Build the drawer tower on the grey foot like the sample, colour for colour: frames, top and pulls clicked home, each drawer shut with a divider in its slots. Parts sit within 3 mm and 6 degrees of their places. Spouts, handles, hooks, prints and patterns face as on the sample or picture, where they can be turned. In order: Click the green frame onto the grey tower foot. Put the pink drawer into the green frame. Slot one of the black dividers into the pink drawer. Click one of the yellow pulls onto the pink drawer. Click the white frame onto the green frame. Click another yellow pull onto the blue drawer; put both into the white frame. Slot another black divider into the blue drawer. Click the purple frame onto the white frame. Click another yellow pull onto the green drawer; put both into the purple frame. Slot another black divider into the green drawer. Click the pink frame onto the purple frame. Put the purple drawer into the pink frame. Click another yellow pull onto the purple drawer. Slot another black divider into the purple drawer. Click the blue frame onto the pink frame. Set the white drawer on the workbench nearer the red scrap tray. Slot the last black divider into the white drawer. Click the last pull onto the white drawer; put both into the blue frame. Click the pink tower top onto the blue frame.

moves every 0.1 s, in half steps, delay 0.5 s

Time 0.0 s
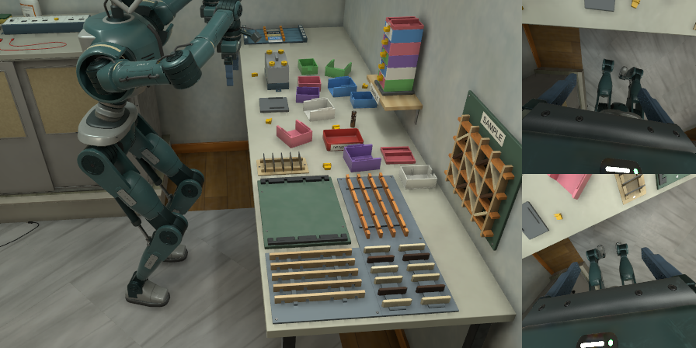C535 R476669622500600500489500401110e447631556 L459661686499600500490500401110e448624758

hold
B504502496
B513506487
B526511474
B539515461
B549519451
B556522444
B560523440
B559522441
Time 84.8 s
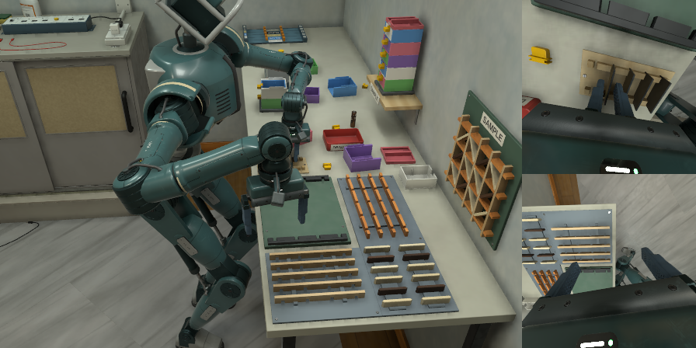C535 R504679453499600500404500473110e435651453 L524732594500600501400500493019e534678667

hold
hold
L500484500
L502466505e507476504
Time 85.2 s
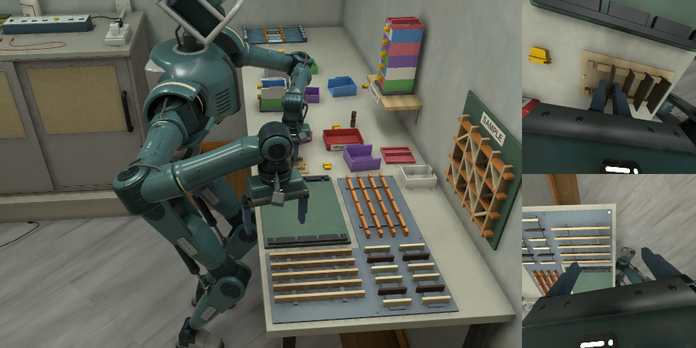C535 R504679453499600500404500473110e435651453 L524732594499600500400499493009e534678667

L514448534
L525440568502500501500
L533442596502502501500
L533450610
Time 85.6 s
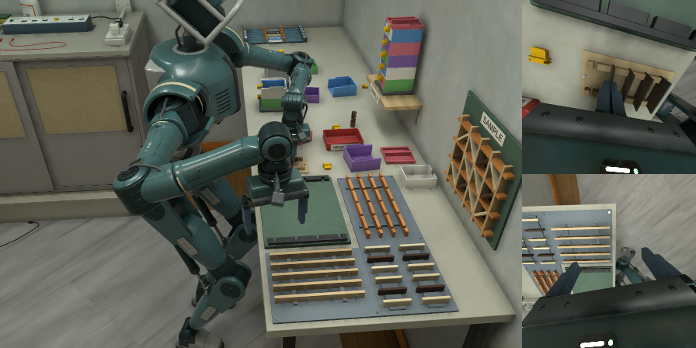C535 R504679453499600500404500473110e435651453 L524732594499600501400499493001e534678667

L527460616503502499500
L522464618504502500500
L515468618
L510468623504500500500
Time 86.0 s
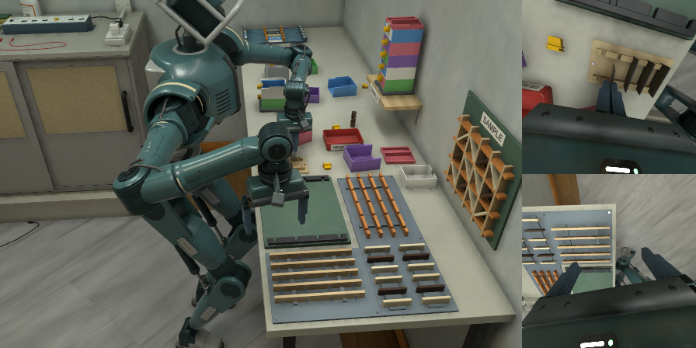C535 R504679453499600500404500473110e435651453 L526722600499600501400499493001e533672674

L501470623504502500500
L492470622
L486472621503502499500
L480476620504502500500
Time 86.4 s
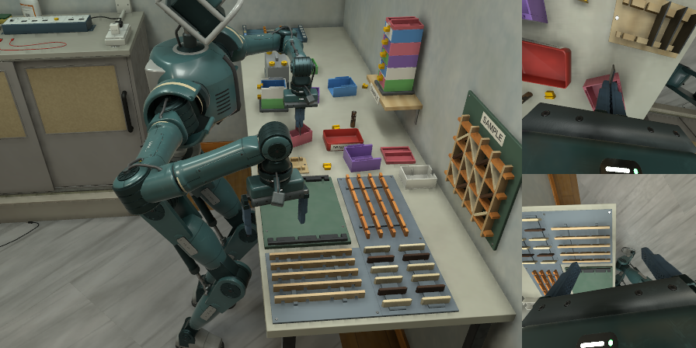C535 R504679453499600500404500473110e435651453 L533712627499600502400499495001e515662701

L469478619
L463480618504500500500
L455484616e371476504
L448488613503502499500e373482492
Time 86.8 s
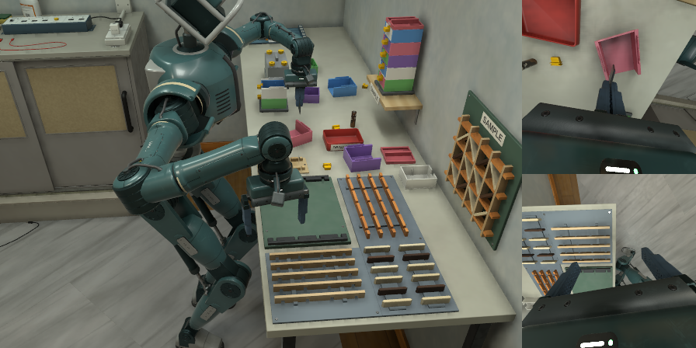C535 R504679453499600500404500473110e435651453 L532705653499600504400499496001e491654715

L444498606503502499500e380488484
L443508595504502500500
L458520566
L477526535
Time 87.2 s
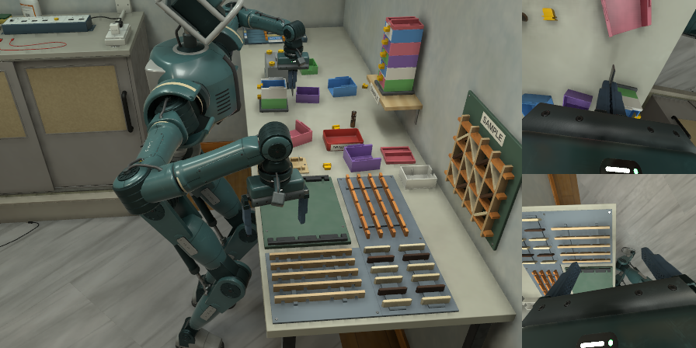C535 R504679453499600500404500473110e435651453 L525701677499600506400499496001e463648720

L493522514
L498516504
L500510500
hold
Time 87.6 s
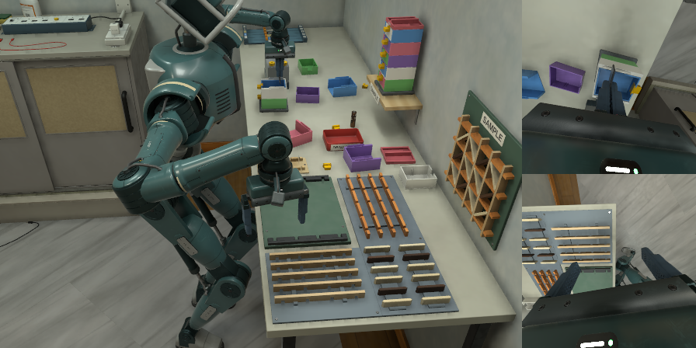C535 R504679453500600500404500473110e435651453 L514701698500600508400500497001e442645716

hold
hold
hold
L500500500
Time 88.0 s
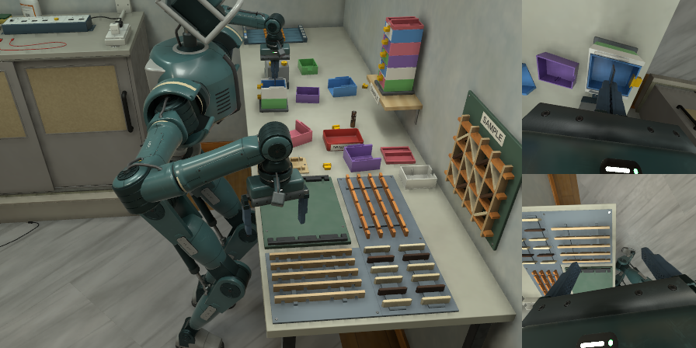C535 R504679453499600500404499473110e435651453 L512705701499600508400499498001e440644716

L500502500501502503500
L500506500
L500510500
L499510497
L498506495
L500504496497500501500
L501506498491500500500
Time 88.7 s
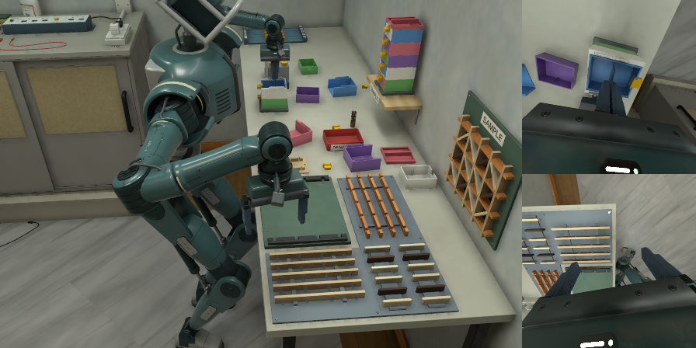C535 R504679453499600500404500473110e435651453 L512706701499600508400499498001e441644716

L500510500487500500500
L499512502489500499500
L499512502494500499500
L500510500
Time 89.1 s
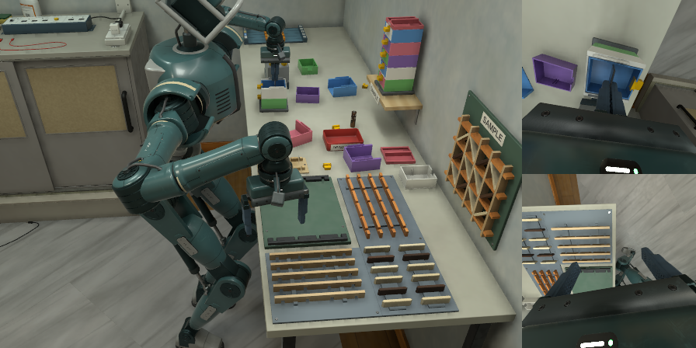C535 R504679453499600500404500473110e435651453 L512707701498600509400498498001e442644716

L500510500
hold
hold
hold
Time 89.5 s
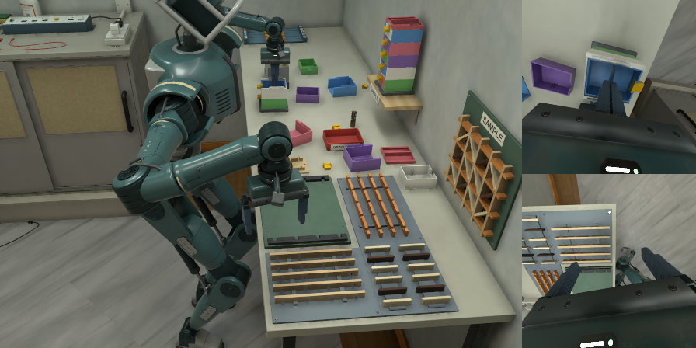C535 R504679453499600500404500473110e435651453 L512710701498600501400498499001e441645716

L500506500
L500514500
L500520500
L500520500
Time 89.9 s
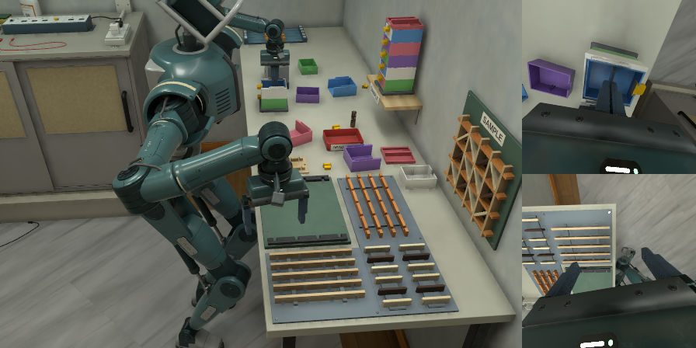C535 R504679453499600500404500473110e435651453 L512711701499600501400499498001e441644716

L500516500
L500510500
L500506500
hold
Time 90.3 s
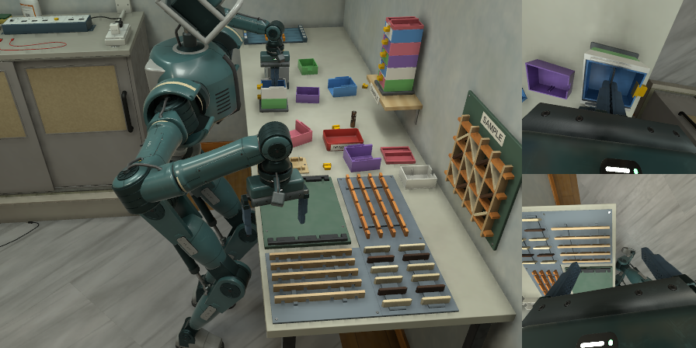C535 R504679453499600500404500473110e435651453 L512713701499600501400499499001e441644716

hold
hold
L500500500499500502512
hold
